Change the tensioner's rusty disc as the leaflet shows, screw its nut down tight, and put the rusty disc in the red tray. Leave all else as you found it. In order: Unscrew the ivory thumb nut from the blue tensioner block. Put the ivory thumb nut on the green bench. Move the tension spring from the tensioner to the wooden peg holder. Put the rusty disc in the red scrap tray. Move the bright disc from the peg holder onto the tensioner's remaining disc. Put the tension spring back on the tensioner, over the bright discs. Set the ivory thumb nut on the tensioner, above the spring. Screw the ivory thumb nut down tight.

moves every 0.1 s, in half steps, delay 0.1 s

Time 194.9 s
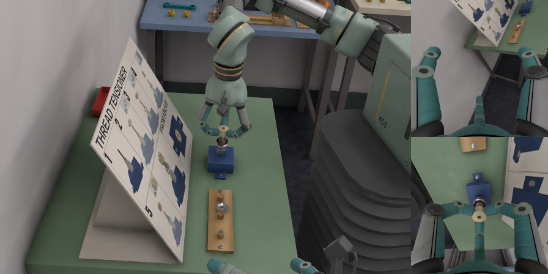C534 R520662493500600500415500553019t500482631i514509632m485509631e532596562 L524632356442544568575496566142t500582647i571459647m429459647e617579347

R503490500498368501500
R501488502498394501500
R502492503500430500500
R502496503500462500500
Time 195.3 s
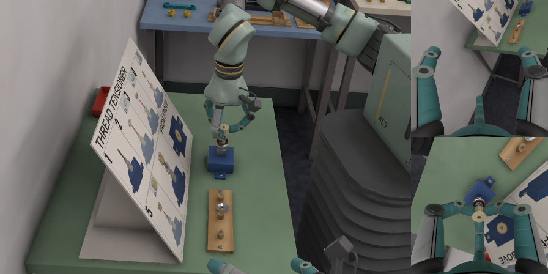C534 R520661493500600499402500480019t500482631i514509632m484509631e533593562 L524632356442544568575496566142t500582647i571459647m429459647e617579347

Rt500503498i493496495m508497496
Rt500502498i495496496m507498497
hold
hold
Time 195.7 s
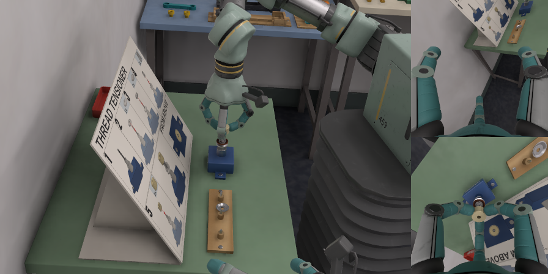C534 R520660493500600499407500464019t500481631i515508632m485509631e533592562 L524632356442544568575496566142t500582647i571459647m429459647e617579347

Ri494498496m506498497
R501498502
R501500502
hold
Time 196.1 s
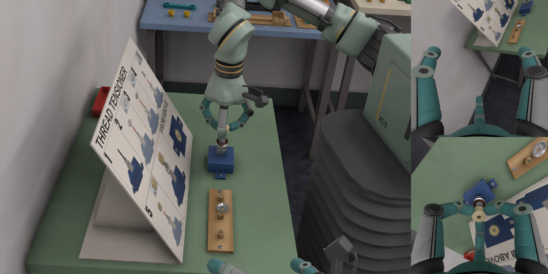C534 R520660493500600499407500464020t500481631i515508632m485510631e533592562 L524632356442544568575496566142t500582647i571459647m429459647e617579347

hold
hold
R502488503500504500500
R504480505500506500500
R502472516500510500500
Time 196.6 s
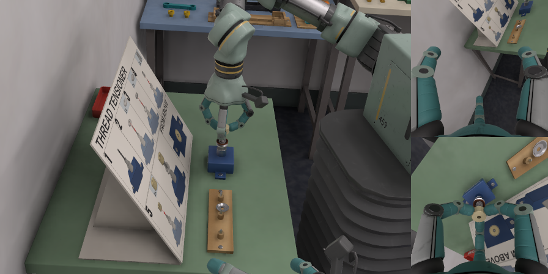C534 R520660493500600499406500465020t500481631i515508632m485510631e533593562 L524632356442544568575496566142t500582647i571459647m429459647e617579347

R502474530500514500500
R502486558500522500500
R504502581500530500500
R506520597500538500500
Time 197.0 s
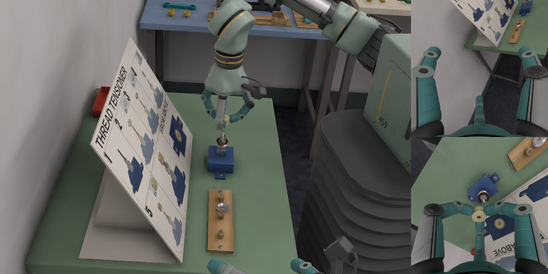C534 R520657498500600500404500473020t500481631i515508632m485510631e535591566 L524632356442544568575496566142t500582647i571459647m429459647e617579347

R504534598500540500500
R505552585500542500500
R503568569502540499500
R503582549502540499500
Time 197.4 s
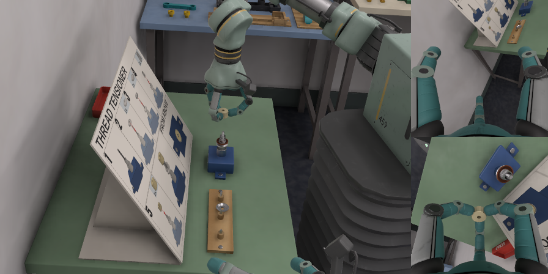C534 R520663513500600499400500496020t500481631i515508632m485510631e541595579 L524632357442544568575496566142t500582647i571459647m429459647e617579347

R503590532503536500500
R503584518501530502500
R503572508500522500500
R502554503
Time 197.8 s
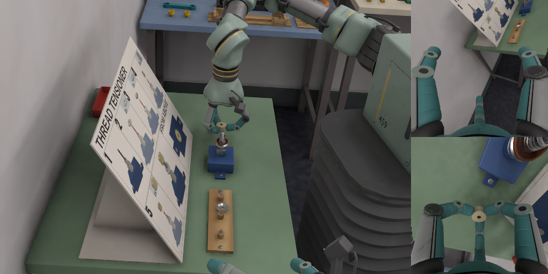C534 R520677518500600500401500516020t500481631i515508632m485510631e541604584 L524632356442544568575496566142t500582647i571459647m429459647e617579347

R501538502t500502499i495498498m504498497
R501522502t500501499i498499499m502499499
R501510502t500499500i501500500m499500500
Rt500498500i502501500m498501500
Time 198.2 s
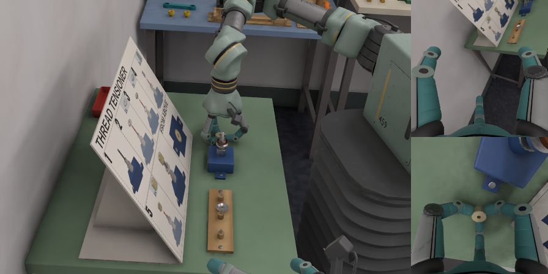C534 R520684519501600500402501519020t500481631i515508632m484509631e540609584 L524632357442544568575496566142t500582647i571459647m429459647e617579347

Rt500497500i503502500m497502500
Rt500495500i504502500m497503500
Rt500496501i505503501m496502501
Ri505503501
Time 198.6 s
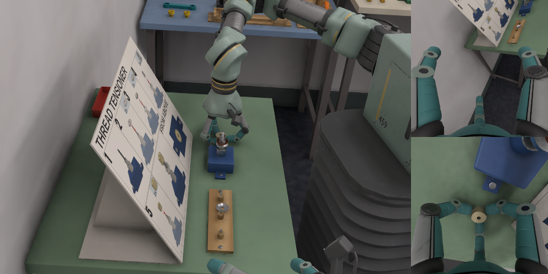C534 R520684519501600500402501519028t500476631i518510631m481512631e540609584 L524632356442544568575496566142t500582647i571459647m429459647e617579347

Rt500499501i505503501m497501501
R501492502i504503501m497501501
R501476502500502500500
R502452499500508500500
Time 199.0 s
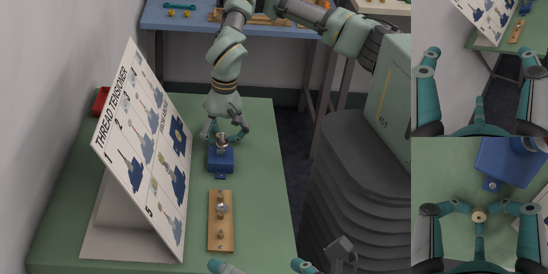C534 R520684519501600500402501519035t500475632i523513632m478513632e540609584 L524632356442544568575496566142t500582647i571459647m429459647e617579347

R502422496500516503500i499500500m500500501
R502406486500524503500t500505501i496498500m504498500
R501398474500528500500i496497500m505497500
R500408456500530500500i496497500
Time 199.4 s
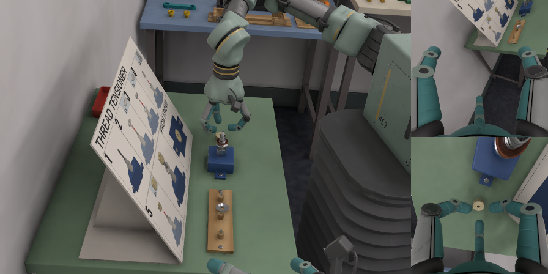C534 R520672517499600500404500528032t500477633i522513633m479512633e541604584 L524632357442544568575496566142t500582647i571459647m429459647e617579347

R500422436500532500500t500499499i499499499m502499499
R499440417500534500500t500501498i496498498m504498497
R498454405500534500500t500499499i499499499m502499499
R499474410500530500500t500502499i496498498m504498498
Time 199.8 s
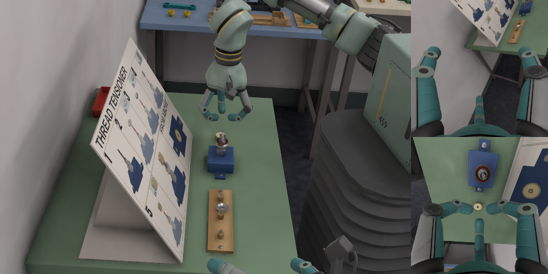C534 R520660507500600500411500545024t500479632i518510631m483510631e539597576 L524632357442544568575496566142t500582647i571459647m429459647e617579347

R499498424500524500500t500504499i495497498m505497498
R503520449500518500500t500499501i501501501m498501501
R503540473497514500500t500499501i502501502m496502502
R501544492498510501500
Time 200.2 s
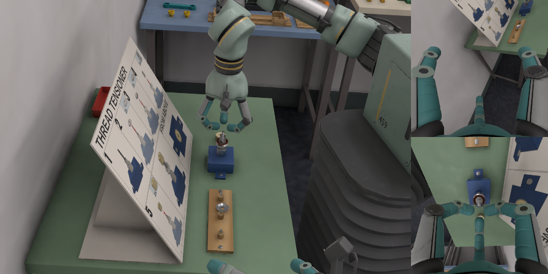C534 R520660494500600501418500557021t500480632i516509631m485508631e533595564 L524632356442544568575496566142t500582647i571459647m429459647e617579347

R500540500t500500501
R501528502500502500500t500505501i494496501m504498501
Ri492495500m508495500
Rt500505500i496498500m504498500
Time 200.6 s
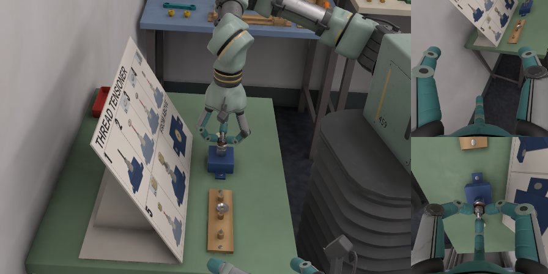C534 R520666494500600500420500560019t500482633i515508633m484509633e531599563 L524632357442544568575496566142t500582647i571459647m429459647e617579347

R502500503t500505500i496498500m505497500
hold
Rt500500499i498499499m502499499
Rt500501497i495498496m504498496
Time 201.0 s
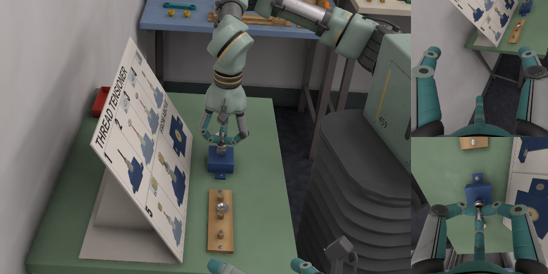C534 R520667493500600500420500560010t500486634i511506633m489507633e531600563 L524632356442544568575496566142t500582647i571459647m429459647e617579347

Rt500504496i493496494m506496494
Rm506496495
R501496502
R501488502
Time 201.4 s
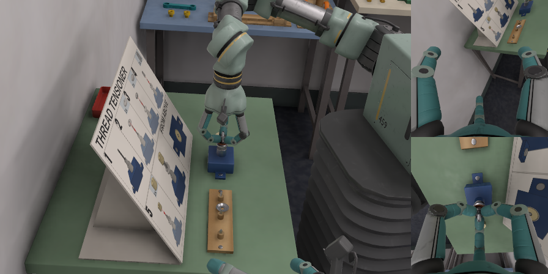C534 R520667494500600500420500560010t500486632i511506632m489506632e531600563 L524632356442544568575496566142t500582647i571459647m429459647e617579347

R501478502
R503460500500502500500
R503448500
R502440499500504500500
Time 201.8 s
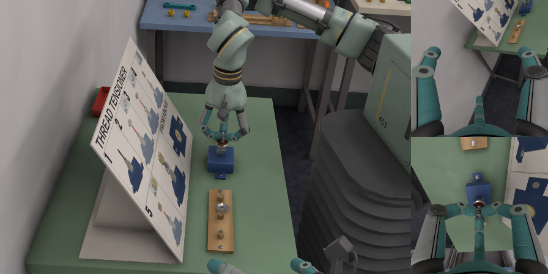C534 R520663493500600500420500560010t500486632i511506632m489506632e531599563 L524632356442544568575496566142t500582647i571459647m429459647e617579347

R502444496500506500500
R501458477500508500500
R502476454500510500500
R498496422500512500500
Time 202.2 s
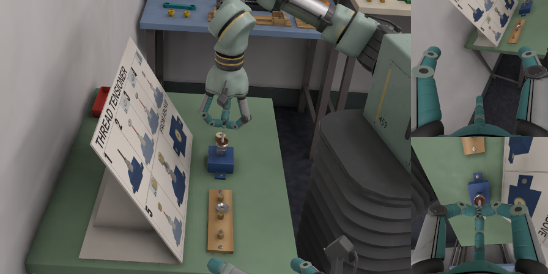C534 R520655492500600500422500563010t500486632i511506632m489506632e533593561 L524632357442544568575496566142t500582647i571459647m429459647e617579347

R497510396500516500500
R497522379498520501500
R496528372498522501500
R497532369498522501500
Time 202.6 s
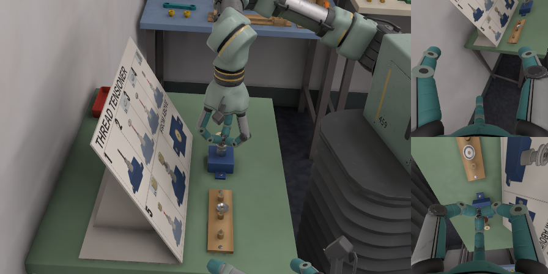C534 R519657475501600501428500569010t500486632i511506632m489506632e529593547 L524632356442544568575496566142t500582647i571459647m429459647e617579347

R497532369498522501500
R497534369498522501500
R499536372498522501500
R499538382498520501500
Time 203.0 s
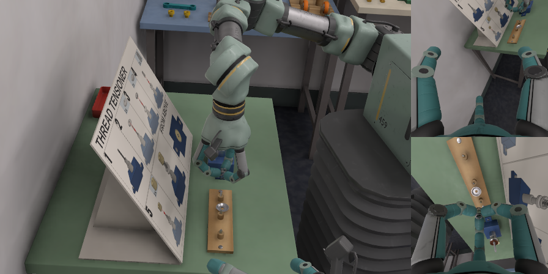C534 R518663453500600500437500578010t500486632i511506632m489506632e526598525 L524632356442544568575496566142t500582647i571459647m429459647e617579347

R500540397498518501500
R499538420498514501500
R500536441498510501500
R500530466498506501500
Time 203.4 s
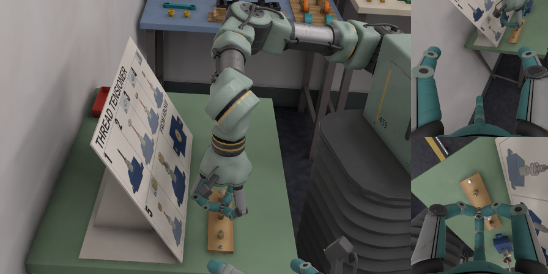C534 R518669436500600500446500584010t500486632i511505632m489506632e528603507 L524632356442544568575496566142t500582647i571459647m429459647e617579347

R500526483
R501516494500502500500
hold
hold
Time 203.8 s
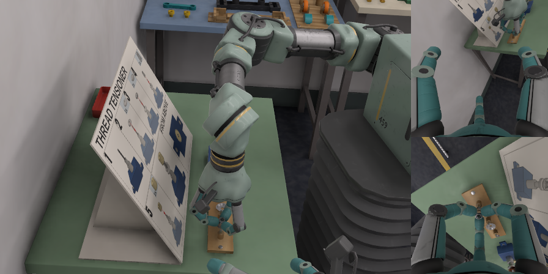C534 R518674432500600500447500585010t500486632i511505632m489506632e529607502 L524632356442544568575496566142t500582647i571459647m429459647e617579347

hold
R505500504498500501500
R505504504
R504508505
R502508503
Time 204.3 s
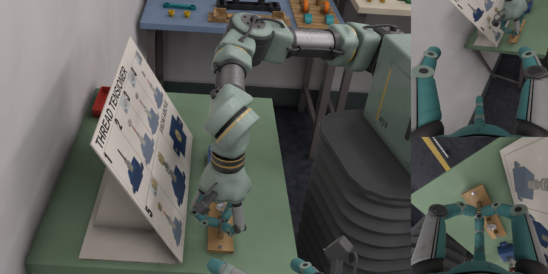C534 R518674432500600500447500585010t500486632i511505632m489506632e529607502 L524632356442544568575496566142t500582647i571459647m429459647e617579347

R502510503
R502510503
R502512503
R502510503t500503498i495498496m504497497
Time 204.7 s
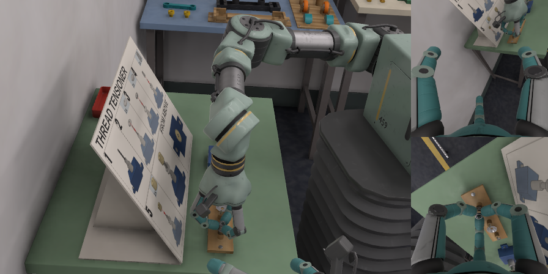C534 R518676432500600500447500585010t500486632i511505632m489506632e529609502 L524632356442544568575496566142t500582647i571459647m429459647e617579347

R501508502t500501499i498499499m501499499
R501504502t500499500i501500500m499500500
Rt500498500i502501500m498501500
Rt500496500i503502500m497502500
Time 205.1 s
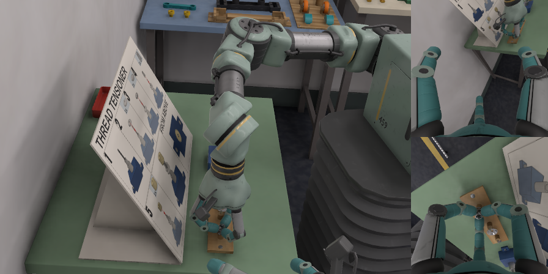C534 R518678432500600500448500585011t500485632i511506632m489506632e529610502 L524632356442544568575496566142t500582647i571459647m429459647e617579347

Rt500496500i504502500m497502500
R502498503i504503500m497502500
Rm497502500
hold
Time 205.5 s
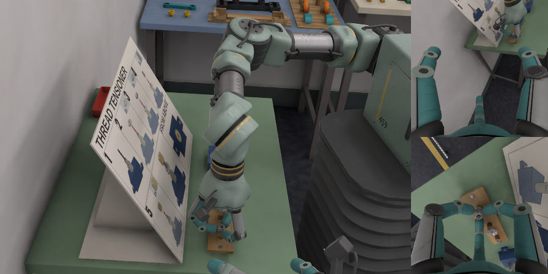C534 R518678432500600500447500585019t500481632i515508632m485508632e529610502 L524632356442544568575496566142t500582647i571459647m429459647e617579347

R502488503t500493501i507504501m493504501
R502474503500502500500t500492501i507505501m492504501
R502458506
R503450510500504500500t500497500i503502500m497502500
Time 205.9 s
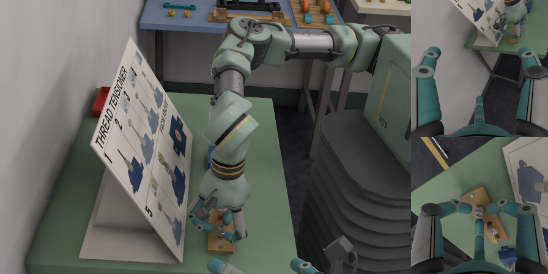C534 R518677432500600500448500585032t500475633i521512633m479512633e529609502 L524632356442544568575496566142t500582647i571459647m429459647e617579347

R503448532500508500500e497476530
R504452564500512500500
R504454598500514500500
R506458624500518500500
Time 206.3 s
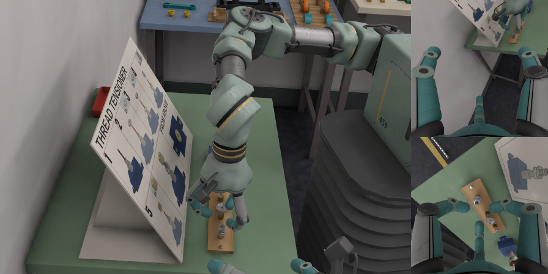C534 R518670436500600500451500587038t500473633i524514633m476514633e528605506 L524632356442544568575496566142t500582647i571459647m429459647e617579347

R507460640500520500500
R509462646500522500500
R509466646500522500500
R509468646500522500500
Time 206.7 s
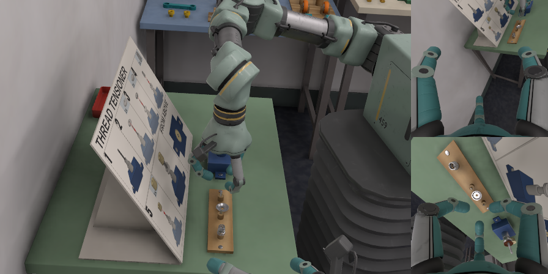C534 R519663457500600499460500592039t500473633i524514633m476514633e526600528 L524632357442544568575496566142t500582647i571459647m429459647e617579347

R509474642502520499500
R508478637502518499500
R507490619502516499500
R506502597502512499500
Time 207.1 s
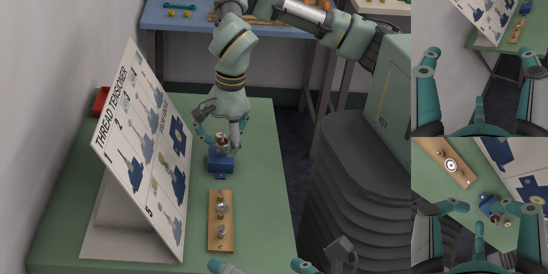C534 R519659480499600499471500596039t500473633i524514633m476514633e528597551 L524632356442544568575496566142t500582647i571459647m429459647e617579347

R504518566502510499500
R502536538
R502546516500504500500
R502544506
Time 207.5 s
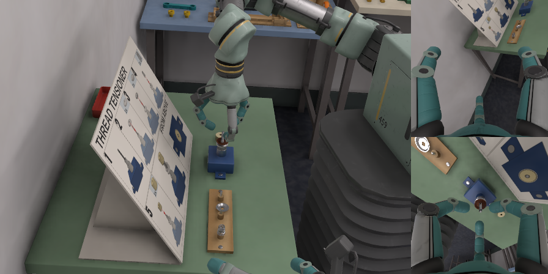C534 R520661493500600500477500597039t500473633i524514633m476514633e531599563 L524632357442544568575496566142t500582647i571459647m429459647e617579347

R502532503
R502520503
R502512503t500507500i493496500m507496500
Ri490494500m510494500
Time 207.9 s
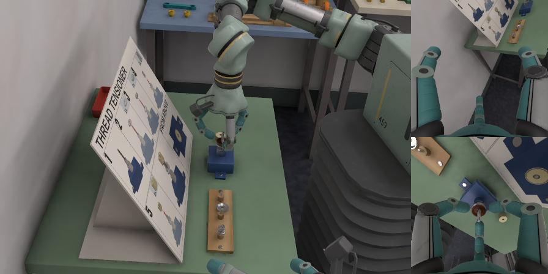C534 R520667494500600500478500598039t500473633i524514633m476514633e531603564 L524632356442544568575496566142t500582647i571459647m429459647e617579347

R501502502i495497500m505497500
Rt500503500i495497500m505497500
Rt500499499i498499498m502499498
Rt500501498i495497497m505497497
Rt500504497i492495495m508496495
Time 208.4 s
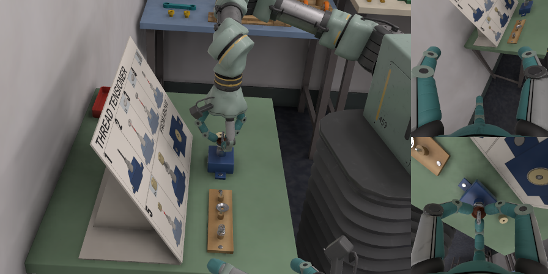C534 R520668494500600500478500598023t500478633i516509633m484509633e530603564 L524632356442544568575496566142t500582647i571459647m429459647e617579347

Rt500505497i492495495m508496495
Rt500503498i494497497m505497497
Rt500502499i497498498m502498498
Ri496498498m503498498
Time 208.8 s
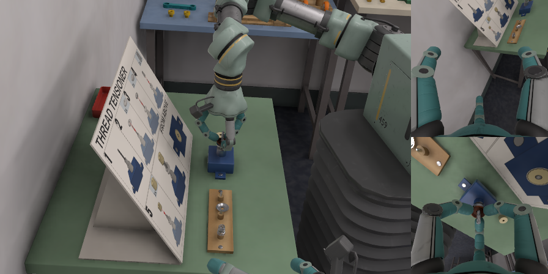C534 R520668494500600500478500598020t500479631i514508632m486508631e530603564 L524632356442544568575496566142t500582647i571459647m429459647e617579347

Rt500503499m504497498
Rt500503498i495497497m505497497
Rt500504498m506497497
Ri494496496m507496496
Rt500505498i493495496
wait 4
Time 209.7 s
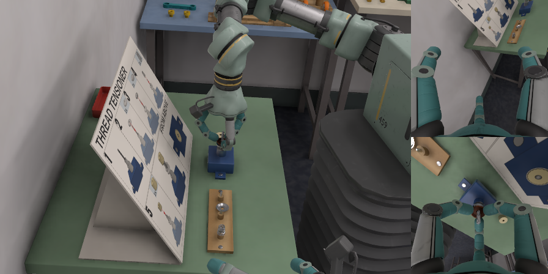C534 R520668494500600500478500598020t500479632i515508632m485508631e530603564 L524632356442544568575496566142t500582647i571459647m429459647e617579347

hold
hold
hold
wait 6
R504500502
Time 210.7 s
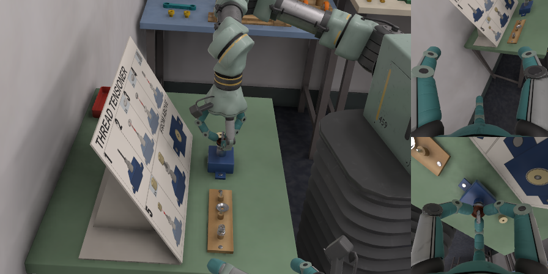C534 R520668494499600500478500598020t500479632i515508632m485508632e530603564 L524632356442544568575496566142t500582647i571459647m429459647e617579347

R503492500t500506497m507495495
R503480500
R503460500
R504440502t500503498i495497497m504496497
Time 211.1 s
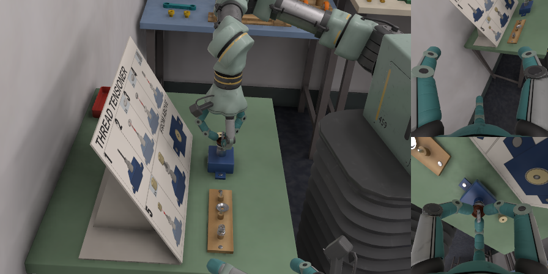C534 R520667494500600500478500598020t500479632i515508632m485508632e531603563 L524632356442544568575496566142t500582647i571459647m429459647e617579347

R504432502501498504500
R505434506
R505452528500496507500
R507470557500496507500
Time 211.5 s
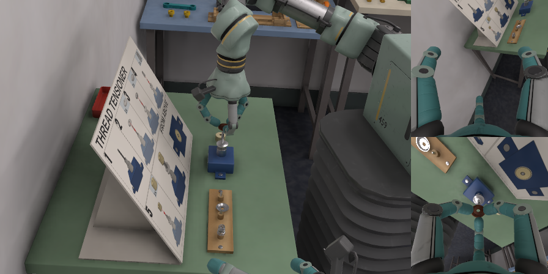C534 R520657494498600500477500597020t500479632i515507632m485507632e532596563 L524632356442544568575496566142t500582647i571459647m429459647e617579347

R503490594501494512500
R497502623501492514500
R485510637502490516500
R471516641502490516500
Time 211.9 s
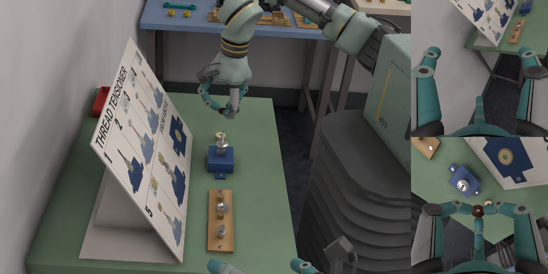C534 R520655509491600500474498597020t500479632i515507632m485507632e538595575 L524632357442544568575496566142t500582647i571459647m429459647e617579347

R454520634503490518500
R435524626501490519500
R417524614502490520500
R402524603504488519500
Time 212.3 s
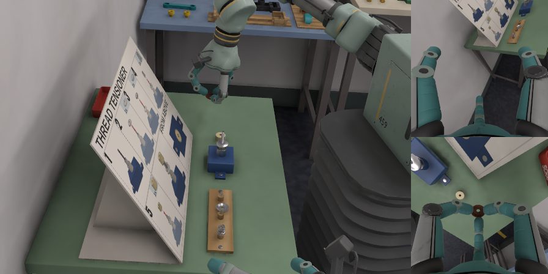C534 R511658530482598499469495595020t500479632i515507632m485507632e550599593 L524632357442544568575496566142t500582647i571459647m429459647e617579347

R389524590505488521500t500504497i495497496
R381524578505488521500t500505497i493497495m506496496
R374522564505490521500i493496495m507495496
R369522555505490521500t500506496i492496494m507495495
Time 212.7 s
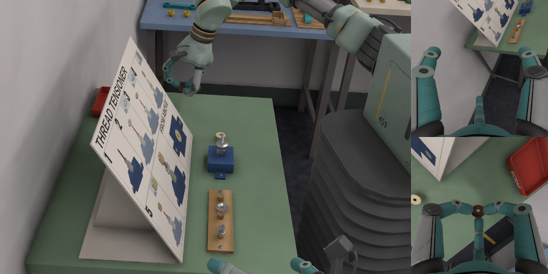C534 R492662544471596500463489592020t500479632i515508632m485507632e554605599 L524632357442544568575496566142t500582647i571459647m429459647e617579347

R366522543505490521500
R363524535504490519500
R364524527504492519500
R369524520503492518500
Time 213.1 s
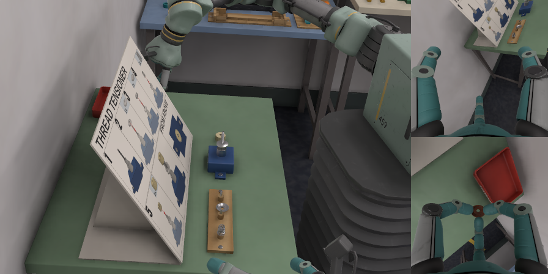C534 R470667552461592501460483590020t500479632i515507632m485507632e550608595 L524632357442544568575496566142t500582647i571459647m429459647e617579347

R386524513503494515500
R406524506502494513500
R435524502503496510500
R458524500
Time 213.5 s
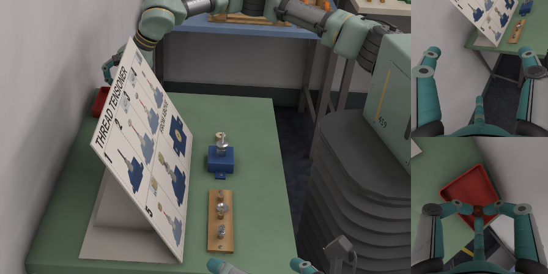C534 R451671554455589501458478588020t500479632i515507632m485507632e541613587 L524632357442544568575496566142t500582647i571459647m429459647e617579347

R481518501501498504500t500505497i494496495m505496496
Rt500503498i495497496m504496497
hold
Ri495497497
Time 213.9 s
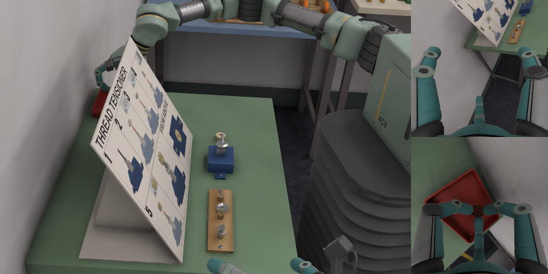C534 R447674554452588501457476587020t500479632i515507632m485507632e539616584 L524632357442544568575496566142t500582647i571459647m429459647e617579347

Rt500504498m504497497
hold
hold
hold
R502496499
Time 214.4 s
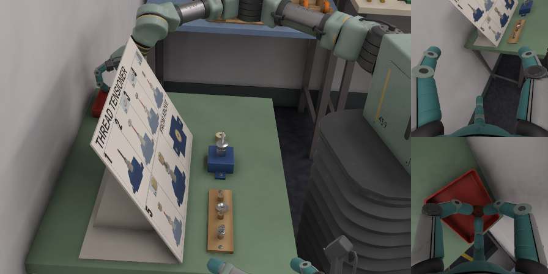C534 R447674554452588501457476587020t500479632i515507632m485507632e539616584 L524632357442544568575496566142t500582647i571459647m429459647e617579347

hold
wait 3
R502512499500502500500
R503526498500504500500
R503536498
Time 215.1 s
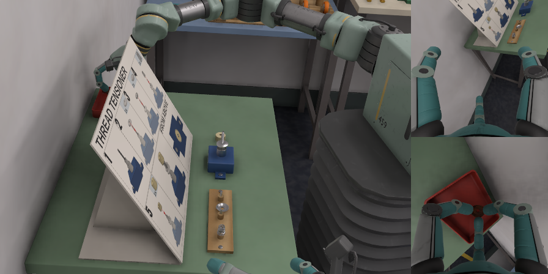C534 R447674554452588501457476587020t500479632i515507632m485507632e539616584 L524632357442544568575496566142t500582647i571459647m429459647e617579347

R503534500t500503498i497498498m503498498
R503524500t500501499i499499499m501499499
Rt500499500i501500500m499500500
Rt500498500i502501500m498501500
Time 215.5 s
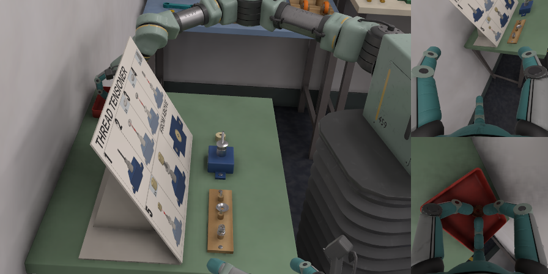C534 R447680553452588501459476588020t500478632i515507632m485507632e538618583 L524632357442544568575496566142t500582647i571459647m429459647e617579347

Rt500496500i503502500m496502500
Rt500499500i504504500m495504500
Rt500500501m497504501
Ri502503501m498503501
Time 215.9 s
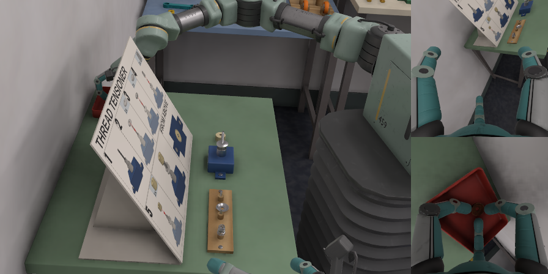C534 R447681553452588501459476588027t500476632i518509632m482509632e538619583 L524632357442544568575496566142t500582647i571459647m429459647e617579347

R501498502
R501490502
R501474502i501500500
R506458501500502500500
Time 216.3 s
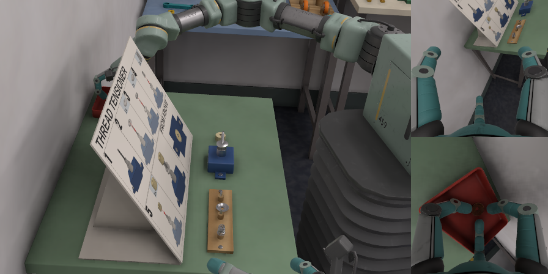C534 R447680553452588501459476588030t500476633i520512633m480511633e538619583 L524632357442544568575496566142t500582647i571459647m429459647e617579347

R508448501
R527452500500500497500
R553462499501500494500
R586470497500500493500
